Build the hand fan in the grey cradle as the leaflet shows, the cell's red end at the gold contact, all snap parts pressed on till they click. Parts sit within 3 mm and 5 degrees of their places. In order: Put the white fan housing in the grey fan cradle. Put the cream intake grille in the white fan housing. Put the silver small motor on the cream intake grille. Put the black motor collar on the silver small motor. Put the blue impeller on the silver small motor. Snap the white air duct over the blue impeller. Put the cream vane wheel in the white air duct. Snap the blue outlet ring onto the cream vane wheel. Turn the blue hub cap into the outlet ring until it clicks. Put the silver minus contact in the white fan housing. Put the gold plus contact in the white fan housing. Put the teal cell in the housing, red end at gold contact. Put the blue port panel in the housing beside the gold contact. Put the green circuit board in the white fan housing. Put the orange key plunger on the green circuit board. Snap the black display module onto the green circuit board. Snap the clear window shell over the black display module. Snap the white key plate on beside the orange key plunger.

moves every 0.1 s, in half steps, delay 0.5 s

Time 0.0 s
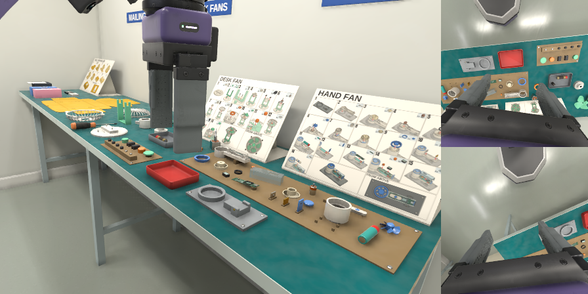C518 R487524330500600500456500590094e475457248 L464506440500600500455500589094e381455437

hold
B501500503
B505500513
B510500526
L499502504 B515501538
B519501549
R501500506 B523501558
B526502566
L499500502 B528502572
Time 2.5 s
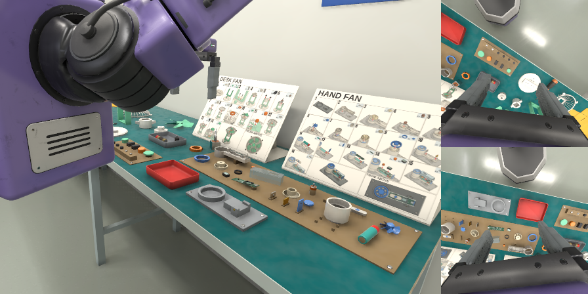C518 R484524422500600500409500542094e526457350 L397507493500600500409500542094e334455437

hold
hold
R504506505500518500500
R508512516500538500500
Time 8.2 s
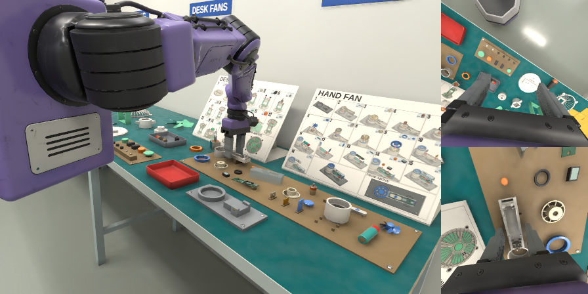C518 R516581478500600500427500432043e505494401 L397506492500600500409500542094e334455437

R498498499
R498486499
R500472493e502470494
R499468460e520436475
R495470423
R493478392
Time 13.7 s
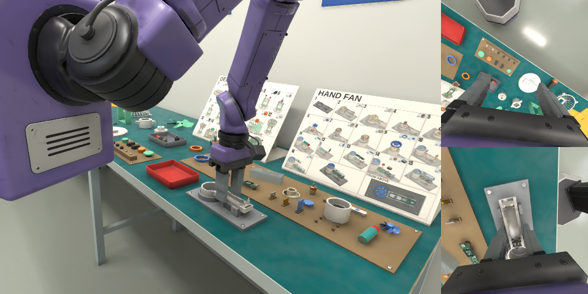C518 R509578399500600500427500432036e520452354 L397506492500600500409500542094e334455437

R603502545466488464500
R603500545468488463500
R604500546469488461500
R603504545469488461500e454556600
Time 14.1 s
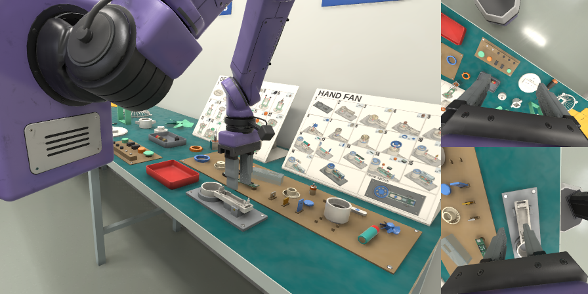C518 R522571403514598487430500428036e516451360 L397506492500600500409500542094e334455437

R598508545472488463500
R575518536479490471500
R548522522487494481500
R523518509
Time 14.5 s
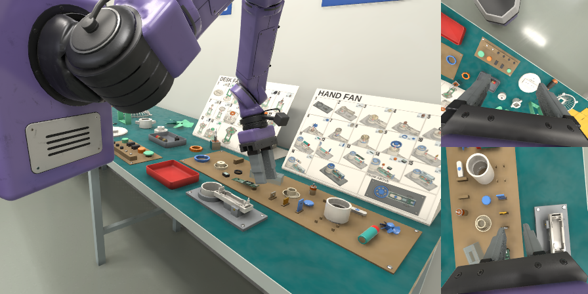C518 R538572411533590471435499424036e510457378 L397506492500600500409500542094e334455437

hold
hold
hold
hold
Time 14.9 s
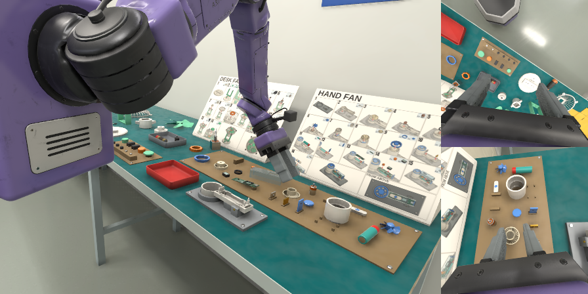C518 R553574418552575459439499421036e505468391 L397507492500600500409500542094e334455437

R501506498501508498500
R500512497501518498500
R498520499500526500500
R497524498500526500500
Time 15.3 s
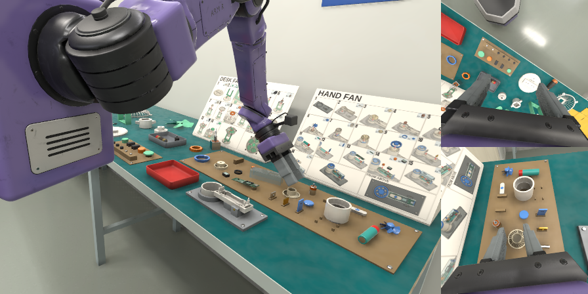C518 R555575419554573459440499420036e505470392 L397506492500600500409500542094e334455437

R498522499500518500500
R498518499500510500500
hold
R500504500
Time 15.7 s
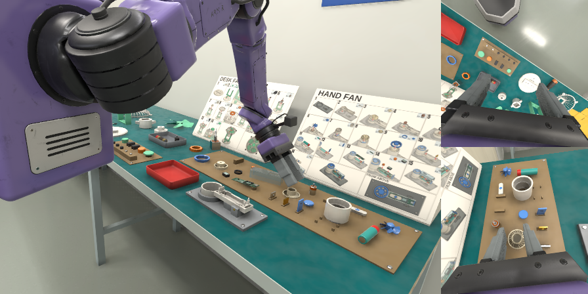C518 R555576418552573456435500424036e506473394 L397506492500600500409500542094e334455437

hold
hold
R500500500500500500476
hold
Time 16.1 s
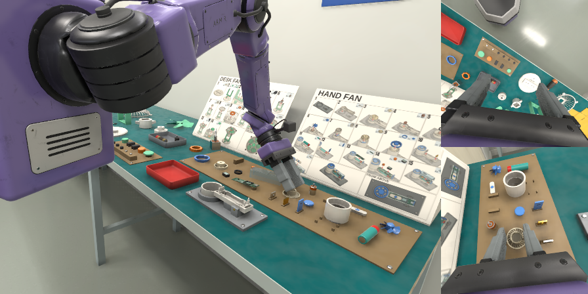C518 R555580418547573450427500432036e507477395 L397506492500600500409500542094e334455437

hold
hold
R500494500
R498480499
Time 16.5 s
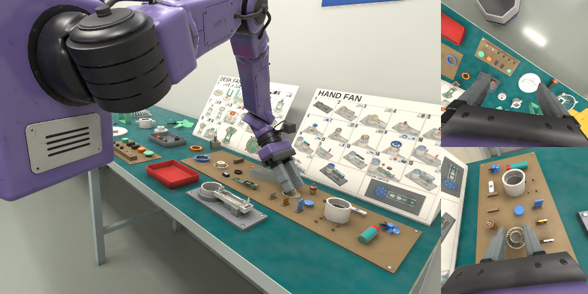C518 R555580418546573450427500432023e507477395 L397506492500600500409500542094e334455437

R481464496
R453452491
R423446485
R402446480e450434484
R393448479
R391452477
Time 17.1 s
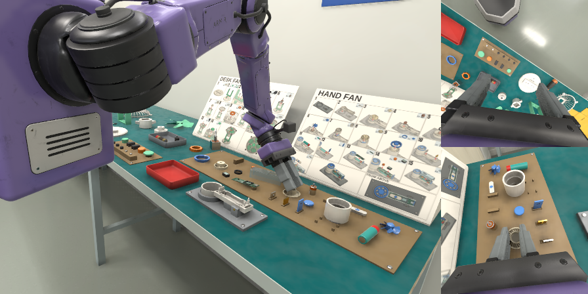C518 R554578418546573450427500432023e506475394 L398506492500600500409500542094e334455437

R391452477
R390452476
R390452476
R390454476
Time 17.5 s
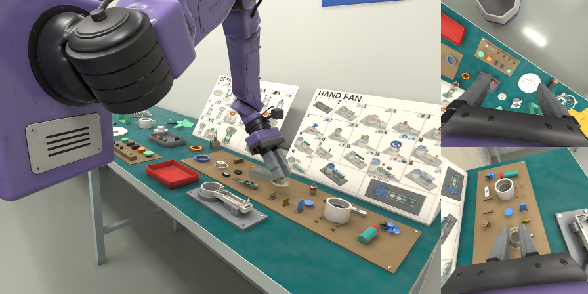C518 R538568415547573451427501432023e499463391 L397506492500600500409500542094e334456437

R399474480
R414508483
R440542487e479518527
R466564493
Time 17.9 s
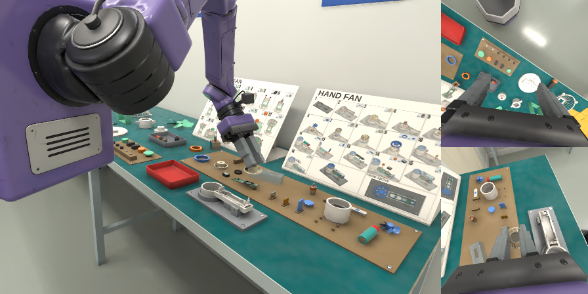C518 R521561412547573451427501432023e490453386 L397506492500600500409500542094e334456437

R487566498
R496556499
R501538498
R501520498
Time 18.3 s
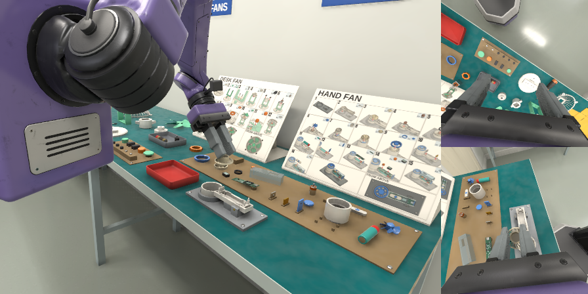C518 R504558408547573450427501432023e484451386 L397506492500600500409500542094e334456437

R500506500
hold
hold
R500510500
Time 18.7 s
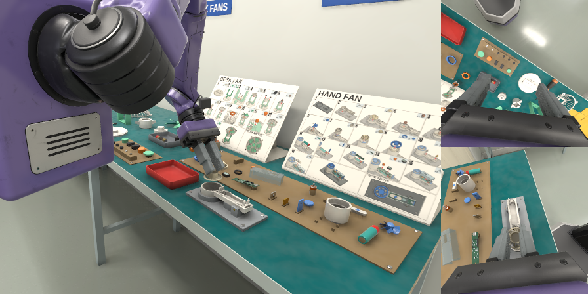C518 R501569408546573450427500432023e484458392 L397506492500600500409500542094e334455437

R499520502
R499530502
R500532500
R500528500500498500500
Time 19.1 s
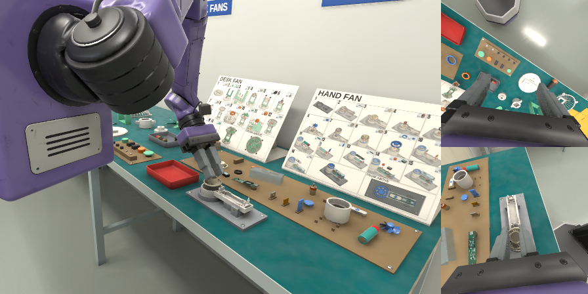C518 R501570408546573450427500432023e484458393 L397506492500600500409500542094e334455437

R500520500
R500512500
hold
hold
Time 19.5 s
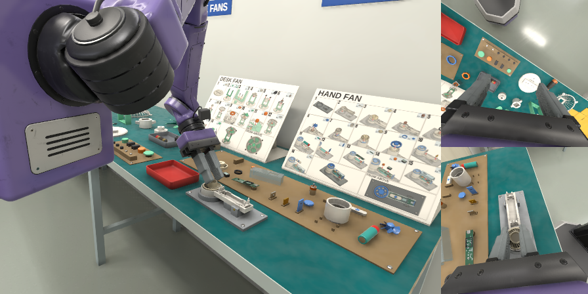C518 R501575408546573450427500432023e484461395 L397506492500600500409500542094e334455437

hold
R500500500500500500510
hold
R500498500500500500496
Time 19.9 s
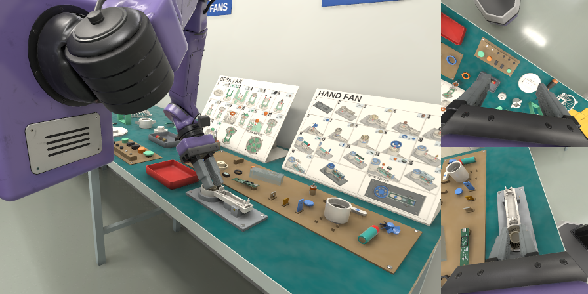C518 R501578408547573450427500431023e485463397 L397506492500600500409500542094e334455437

R500494500
R500488500
R500478500
R501470498
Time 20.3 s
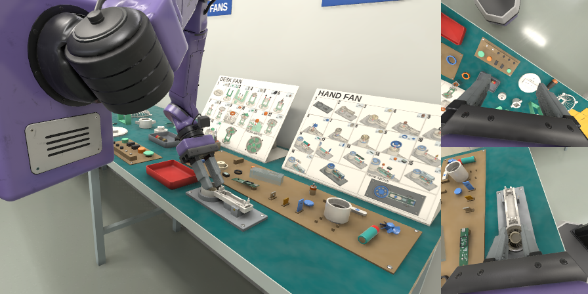C518 R501578408547573450427500432029e485463397 L397506492500600500409500542094e334455437

R507466500502500501500
R518470503505500503500
R549482510512500511500
R582494519519500518500
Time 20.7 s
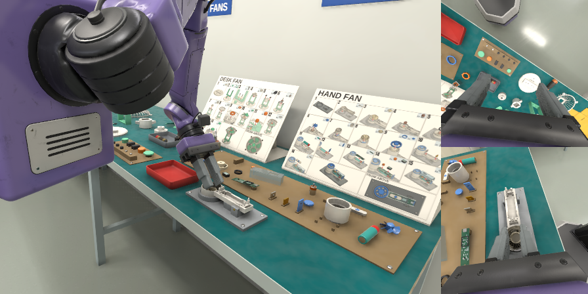C518 R501576408547573450427500431025e485462396 L397506492500600500409500542094e334455437

R607502521523500523500e584484449
R618504524526500526507e590490441
R619502525529500525500
R619502525529500525500
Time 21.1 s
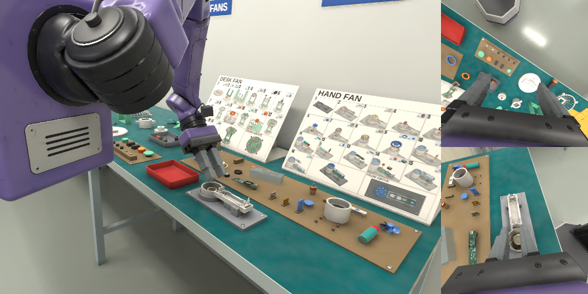C518 R506570409544577454427500432025e487457391 L397506492500600500409500542094e334455437

R619500525529500525500
R619502525529500525500
R618502527529500525500
R618502527529500525500
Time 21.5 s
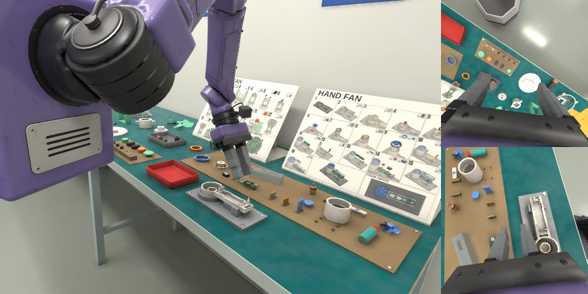C518 R524571413532588465427499432032e504456381 L397506492500600500409500542094e334456437

R615500527527500524500
R606502523527500521500
R583508517520500517500
R556512510515500510500
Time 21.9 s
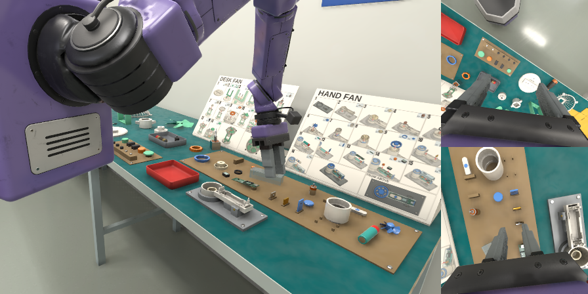C518 R545571418516597481427499432032e521461369 L397506492500600500409500542094e334456437

R529510508
R509504504
hold
hold
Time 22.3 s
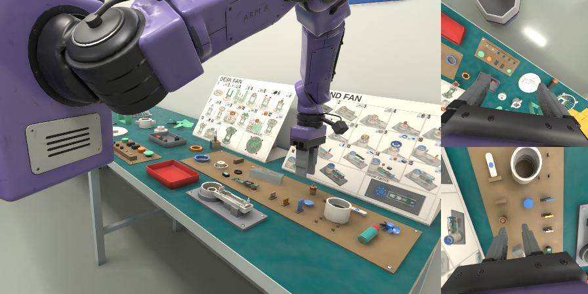C518 R566572422501600498427499432032e532471360 L398506492500600500409500542094e334456437

hold
R500508500
R500518500
R500530500
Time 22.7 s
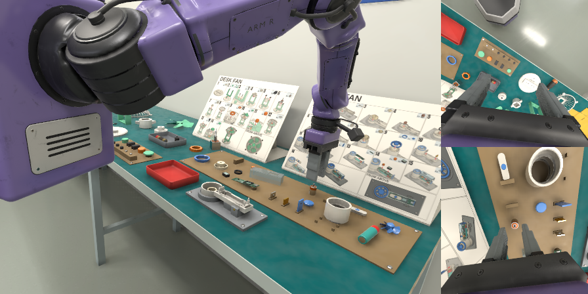C518 R568573423500600500427500432032e534474360 L397506492500600500409500542094e334456437

R500536500
R500530500
R500522500
hold
